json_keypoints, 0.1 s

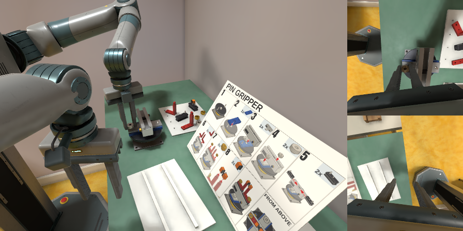R 486 -218 148, 0 1 -100, -100 -5 0, 64. L 465 121 91, 0 0 -100, 87 49 0, 26. Base. Camera 666 -472 519, -4 84 -55, 100 2 -3
{"right": {"points": [485.8, -219.1, 268.2, 527.6, -216.2, 148.2, 443.8, -220.7, 148.3]}, "left": {"points": [465.0, 121.0, 210.7, 484.5, 132.6, 90.7, 444.8, 110.1, 90.7]}, "base": [0.0, 0.0, 0.000]}

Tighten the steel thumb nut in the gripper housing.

{"right": {"points": [485.8, -219.0, 268.2, 527.6, -216.1, 148.2, 443.8, -220.6, 148.3]}, "left": {"points": [465.1, 120.8, 211.1, 474.0, 125.6, 91.1, 455.5, 117.0, 91.1]}, "base": [0.0, -0.2, 0.000]}
